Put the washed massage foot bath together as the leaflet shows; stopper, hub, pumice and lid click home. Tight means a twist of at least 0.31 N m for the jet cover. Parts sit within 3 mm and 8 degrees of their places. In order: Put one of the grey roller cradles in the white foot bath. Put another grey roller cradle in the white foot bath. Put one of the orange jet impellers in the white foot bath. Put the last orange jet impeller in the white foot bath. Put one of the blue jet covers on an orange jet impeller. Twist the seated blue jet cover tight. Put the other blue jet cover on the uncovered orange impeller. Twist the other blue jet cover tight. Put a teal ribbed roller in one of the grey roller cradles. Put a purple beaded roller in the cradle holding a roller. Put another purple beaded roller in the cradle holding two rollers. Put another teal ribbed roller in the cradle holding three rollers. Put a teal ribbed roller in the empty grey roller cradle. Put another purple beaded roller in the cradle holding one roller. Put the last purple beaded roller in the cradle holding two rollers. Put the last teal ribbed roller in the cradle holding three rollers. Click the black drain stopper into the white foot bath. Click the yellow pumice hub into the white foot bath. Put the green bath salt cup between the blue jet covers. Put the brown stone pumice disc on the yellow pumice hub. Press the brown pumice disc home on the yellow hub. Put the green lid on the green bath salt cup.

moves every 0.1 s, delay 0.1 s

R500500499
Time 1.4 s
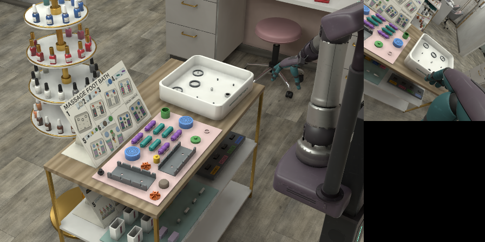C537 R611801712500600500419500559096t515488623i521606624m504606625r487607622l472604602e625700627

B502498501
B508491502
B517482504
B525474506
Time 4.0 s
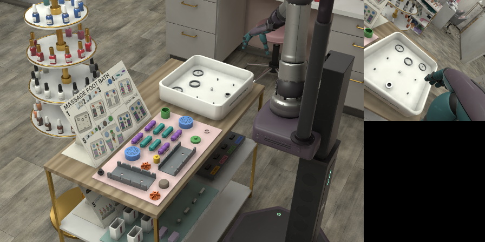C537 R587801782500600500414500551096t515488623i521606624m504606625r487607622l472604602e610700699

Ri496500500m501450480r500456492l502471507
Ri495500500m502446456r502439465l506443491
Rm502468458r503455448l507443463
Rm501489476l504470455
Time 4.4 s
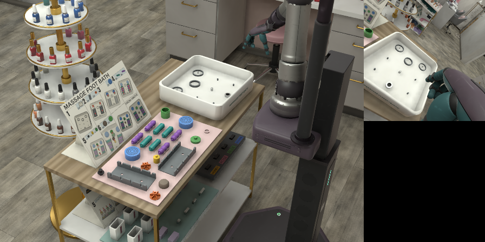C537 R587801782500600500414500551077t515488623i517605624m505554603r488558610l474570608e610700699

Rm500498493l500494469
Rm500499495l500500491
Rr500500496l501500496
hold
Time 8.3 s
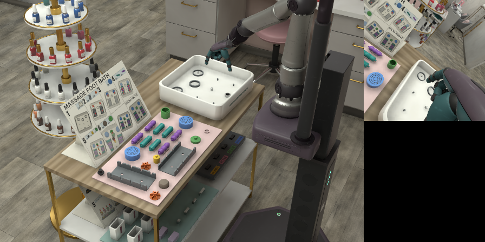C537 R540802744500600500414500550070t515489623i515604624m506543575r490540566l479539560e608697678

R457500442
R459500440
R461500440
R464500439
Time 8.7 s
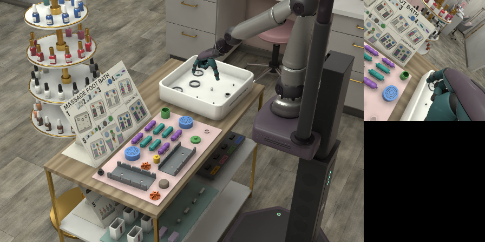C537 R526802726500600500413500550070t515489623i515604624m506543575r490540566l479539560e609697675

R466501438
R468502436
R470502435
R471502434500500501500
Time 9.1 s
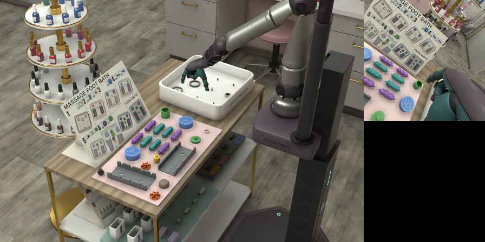C537 R514803706501600500413500550070t515489623i515604624m506543575r490540566l479539560e608697677

R473503434
R475504433
R476505433e458507523
R478506435
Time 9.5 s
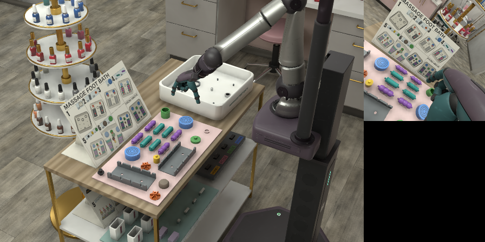C537 R505804685500600500413500550070t515489623i515604624m506543575r490540566l479539560e601697684

R482509445
R487510457
R493509473
R497505487
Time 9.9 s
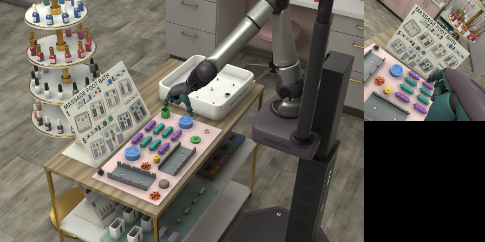C537 R498807668500600500413500550070t515489623i515604624m506543575r490540566l479539560e587700690

hold
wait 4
R502499500
R503498501
hold
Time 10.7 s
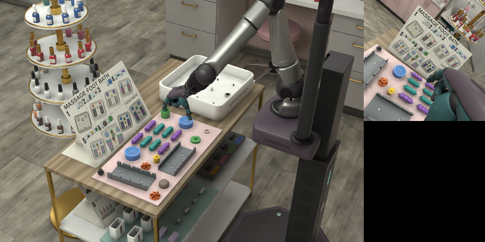C537 R497808666500600500413500550070t515489623i515604624m506543575r490540566l479539560e583701690

hold
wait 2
R501500500
R501503500e499503502
R501508500e499509502
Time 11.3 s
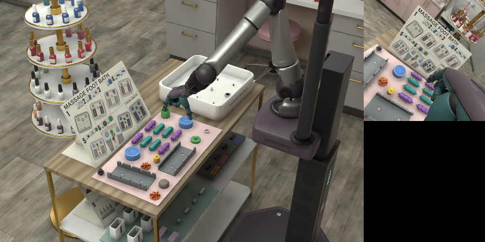C537 R498807666500600500413500550070t515489623i515604624m506543575r490540566l479539560e584701690

R502514501e500515501
R502521501e500521501
R502528501e498526501
R501533500e496529501
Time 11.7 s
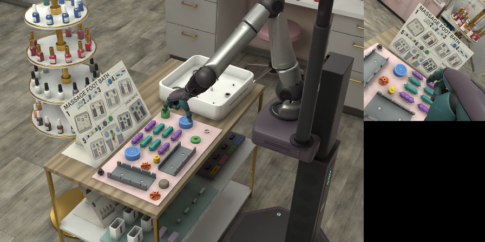C537 R498811666500600500413500550070t515489623i515604624m506543575r490540566l479539560e583705690

R501533500e496530500
R501531500e498529500
R502527501e501528500
R502526501e501528500
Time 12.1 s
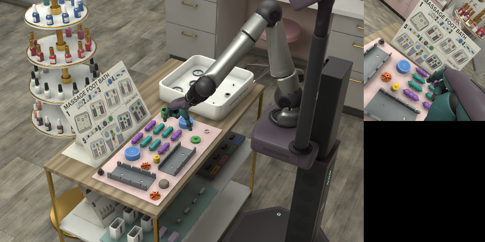C537 R498822666500600500413500550070t515489623i515604624m506543575r490540566l479539560e582715691

R501526501e501528500
R501528500e500529500
R501528500e500529500
R501528501e500529500
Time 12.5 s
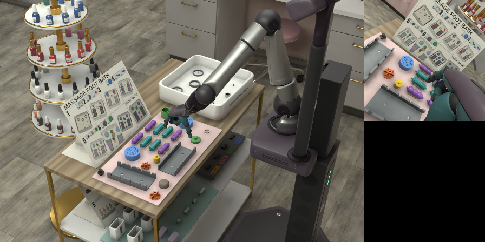C537 R498831666500600500413500550070t515489623i515604624m506543575r490540566l479539560e582724691

R501528501e500528500
R501527501e501528500
R502527500e501528500
R502527500e501528500
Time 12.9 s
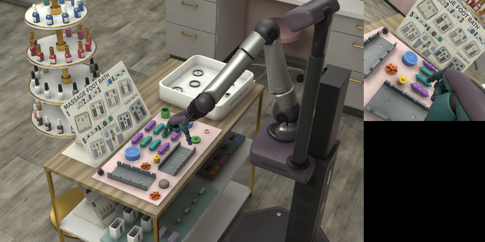C537 R498840666500600500413500550070t515489623i515604624m506543575r490540566l479539560e582733691

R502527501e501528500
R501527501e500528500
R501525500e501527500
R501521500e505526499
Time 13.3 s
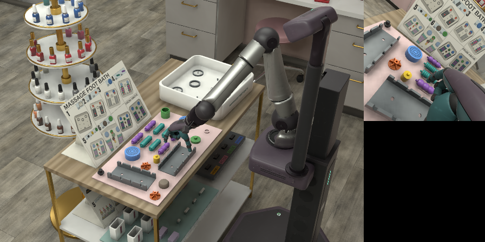C537 R498849666500600500413500550070t515489623i515604624m506543575r490540566l479539560e582742691

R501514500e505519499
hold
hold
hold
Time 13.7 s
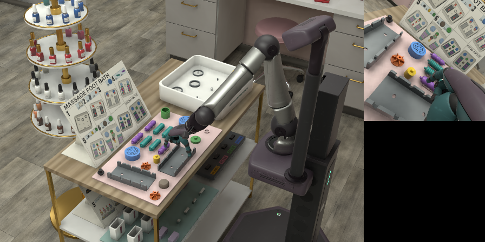C537 R498855666500600500413500550070t515489623i515604624m506543575r490540566l479539560e583749690

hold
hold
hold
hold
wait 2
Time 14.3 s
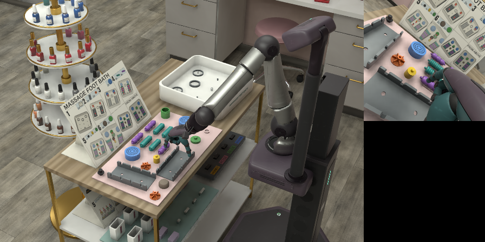C537 R498855666500600500413500550070t515489623i515604624m506543575r490540566l479539560e583749690

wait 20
R500499492500499500500
R498500485
R497502479
R497503481
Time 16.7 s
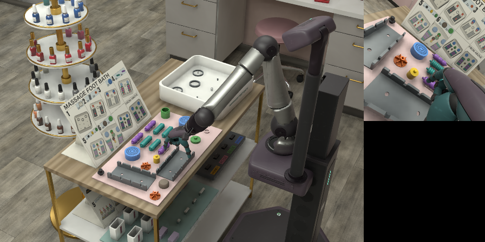C537 R497855663500600500413500549070t515489623i515604624m506543575r490540566l479539560e582749690

R499502486
R500501493
hold
hold
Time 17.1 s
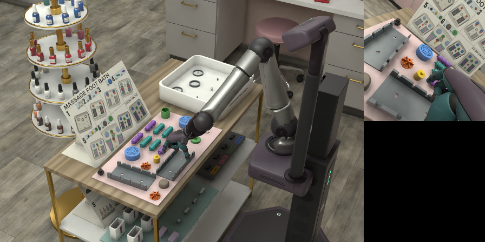C537 R496856658500600500413500549070t515489623i515604624m506543575r490540566l479539560e578750690

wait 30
R501509502
R501518502
R501524502
R501523501
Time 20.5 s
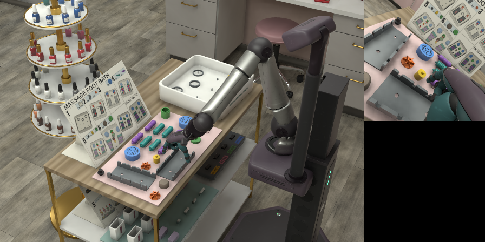C537 R496858659500600500413500549070t515489623i515604624m506543575r490540566l479539560e577751690

R501515501
hold
hold
hold
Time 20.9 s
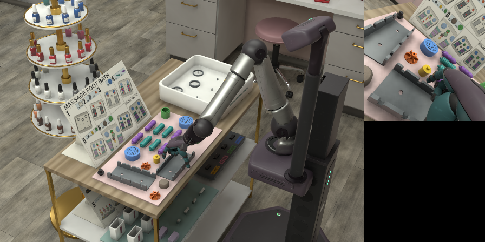C537 R496864659500600500413500549070t515489623i515604624m506543575r490540566l479539560e572753690

hold
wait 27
Rt500510502i500489502
hold
Rt500508501
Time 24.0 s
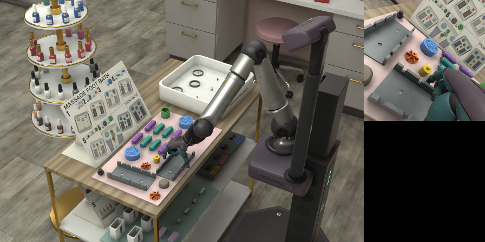C537 R496864659500600500413500549062t515494624i515598625m506543575r490540566l479539560e572753690

Rt500504500i500495500
Rt500503500i500501500
Rt499500500i500499500
Rt500508501i500491501m500500498r500501498l500500499
Rt501517501i501481501m500500497r500500497l500500497
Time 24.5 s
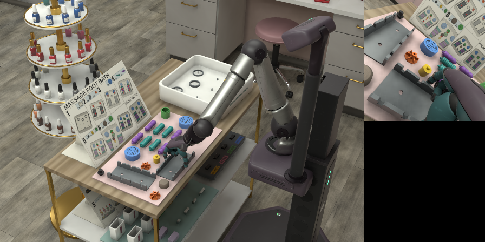C537 R496864659500600500413500549055t515499625i515594625m506543575r490540566l479539560e572753690

Rt501523500i501477500m500500497r500500497l501500497
Rm500500497r500500497
R502492501499501500500i501478500m500500497r500500497l501501497
R502479502499503500500m500500497r500500497
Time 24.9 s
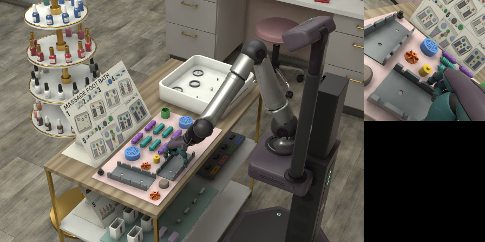C537 R496864659500600500413500549052t515501625i515592626m506544570r490540562l479539557e572753690

R504466511500508500500m500500497r500500497l500500498
R508457524500514500500m500500497r500500497l500500498
R512457540500520500500e543486498
R515463552500523500500t500522500m500500497r500501498l500501498
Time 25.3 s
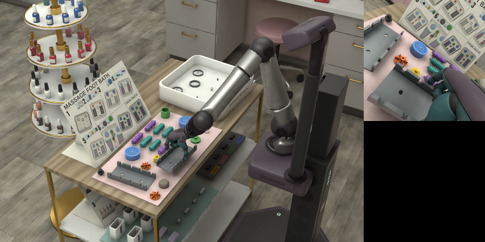C537 R497854663500600500418500557052t515501625i515592626m506544567r491540559l479540553e579750689

R518471559500525500500
R519478564500525499500
R520483566500526499500m500501498r499501499l500501499
R520486567500526499500
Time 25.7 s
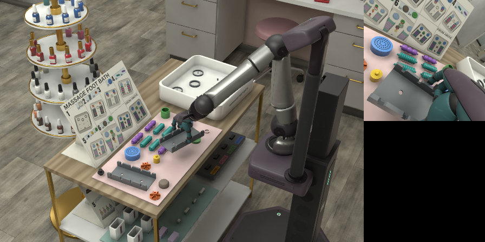C537 R502846679500600500434500575052t515501625i515592626m506544564r491541557l479540552e593746687

R521489568500526500500
R521491568501525500500r500502499
R521493569501525500500
R520494568501525500500
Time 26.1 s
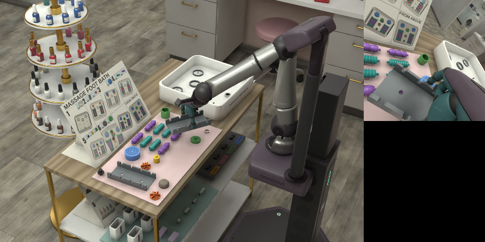C537 R510842703500600499461501592052t515501625i515592626m506545563r490542556l478541551e599745684

R520495568500526500500
R521496568500526500500
R521497569500526500500
R521498569501526500500
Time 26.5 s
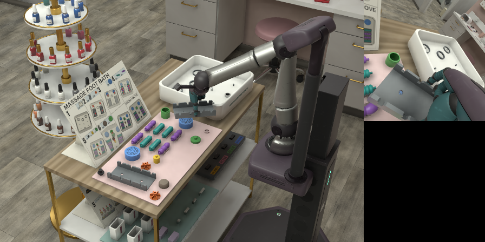C537 R516841722500600499485501599052t515501625i515592626m506545563r490543556l478541551e599745686

R520498569501525500500e488505523
R521499569501525500500
R521499569500525500500
R521500569500526500500
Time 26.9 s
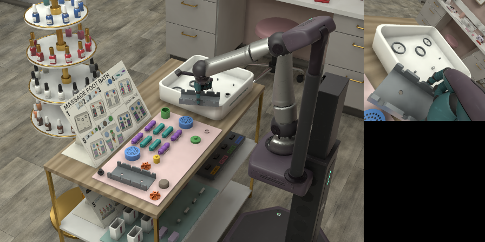C537 R523840746500600499516501599052t515501625i515592626m506545563r490543556l478541551e596746692

R519508562500526500500
R516524551501525500500
R511535535501522499500
R507539520501517499500
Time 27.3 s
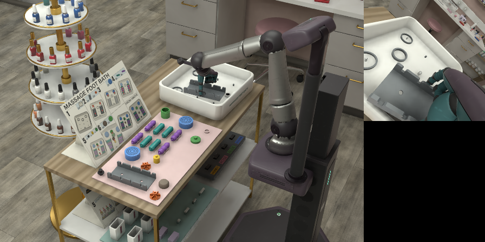C537 R529844766500600499543501590052t515501625i515592626m506545563r490543556l478541551e590750702

R504531509501512500500
R502519503
hold
hold
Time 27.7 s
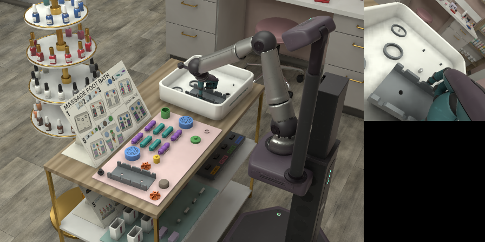C537 R531854769500600500555500584052t515501625i515592626m506545563r490543556l478541551e584754709

R501500499
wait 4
R500499499
hold
hold
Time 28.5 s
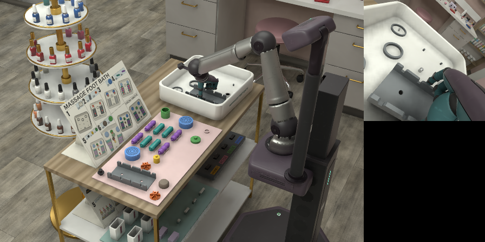C537 R531854769500600500555500584052t515501625i515592626m506545563r490543556l478541551e583754709

R500500500
R500501500500500499500
R500503501
R500504500
R501505500
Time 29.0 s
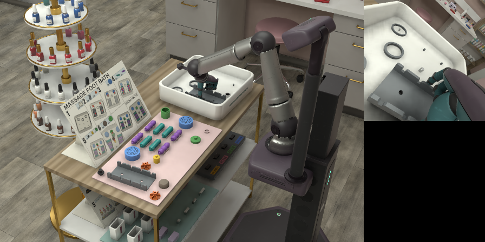C537 R530855769501600500555500584052t515501625i515592626m506545563r490543556l478541551e583754710

R501506500
R501506500
R501506500
R501506500e499503506
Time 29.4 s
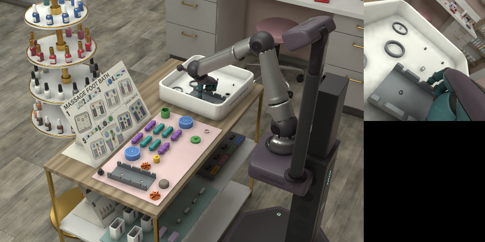C537 R530857769501600500555499584052t515501625i515592626m506545563r490543556l478541551e582755710

R501506500
R501505500
hold
hold
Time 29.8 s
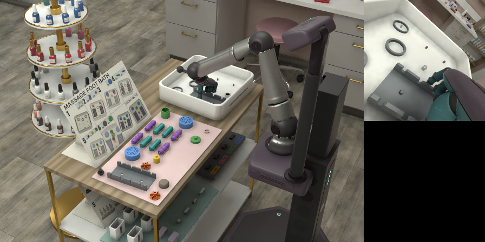C537 R530859769501600500555499584052t515501625i515592626m506545563r490543556l478541551e581756712

hold
Rt500511501i501489501
R501499499t499500500i500499500
Rt500498500i500502500
R501498499t500496500i500504500
R501497500t500490499i500510499m500499503r500499502l500499502
Ri500510498m500499506r500500504l501497503
R501497500i500505499m500500507r500499503l500498505
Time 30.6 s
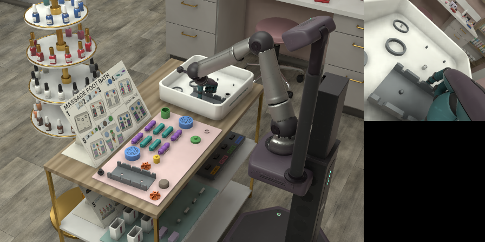C537 R530859769501600500555499584062t514495625i515599625m506544563r490543557l478541552e582756712

R501495500m500500506r500498506
R501486500500499500500m500500505r500498505l501499503
R500476499500497500500t501499500m500500504r500499505l501500502
R499466497500490500500r500500502l501500502
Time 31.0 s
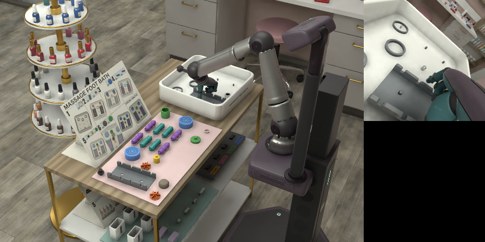C537 R530857769501600500555499584069t514489623i515604624m506544572r490540563l478539557e582755711

R497461493500483500500i500501500r500500502
R493466485500477500500l500500501
R488474476500475501500t500499500
R483484468500474501500l500501501
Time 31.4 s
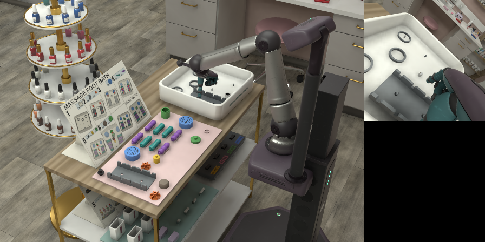C537 R530848768501600500545499589068t515491624i515604624m506544574r490540566l479539559e588751705

R481492464500474500500
R480497462500474500500
R479499461500474500500
R479499461500474500500
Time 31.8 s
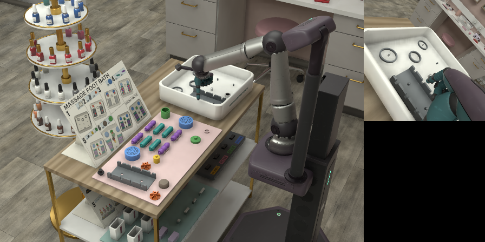C537 R523842757501600500514500599070t515489623i515603624m506544574r490540566l479539560e593748698

R479499461500474500500
R479499461499474500500
R479499461499474501500e508497493
R480500461499474501500e507498495
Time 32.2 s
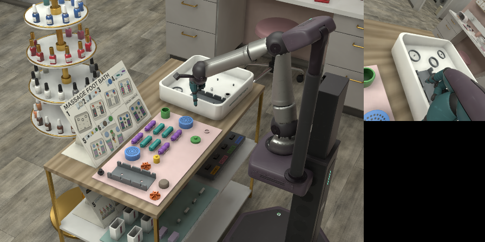C537 R516842746501600501489499599070t515488623i515603624m506544574r490540566l479539560e595747694

R480500461500474501500
R480500461500474500500
R479499461500474500500
R479499461500474500500
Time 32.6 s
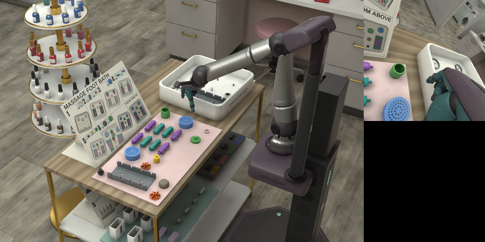C537 R508843733501600501458500591070t515488623i515603624m506544574r490540566l479539560e597746692

R479500461499474501500
R479500461499474501500
R479500461499474500500
R479500461500474500500
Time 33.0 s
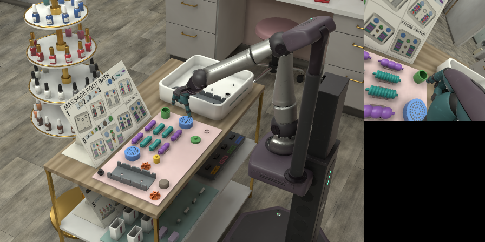C537 R501843720500600500433500575070t515488623i515603624m506544574r490540566l479539560e597746692

R479500461500474500500
R479500461500474501500
R479500462499474501500e490506518
R480500462499474501500e488507521
